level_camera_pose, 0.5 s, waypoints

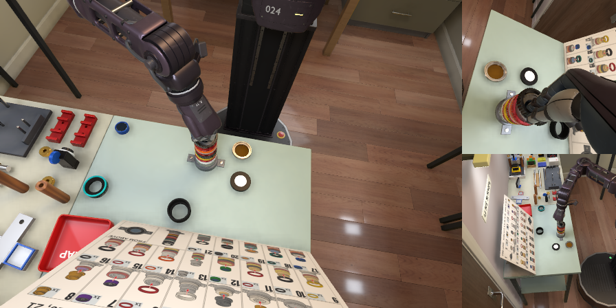R -30 475 297, -20 97 16, 75 26 -61, 0, tips 13 34 106, 20 45 106, 6 45 107, -9 36 47, -18 35 42. Base. Camera 621, 7 89 45, 100 -8 0
R492619324480597516575526439000t500500500i500500500m500500500r500500500l500500500 B500500500

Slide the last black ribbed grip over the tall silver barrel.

R490620326493600506577509437000t502520494i498490496m499491495l501499501
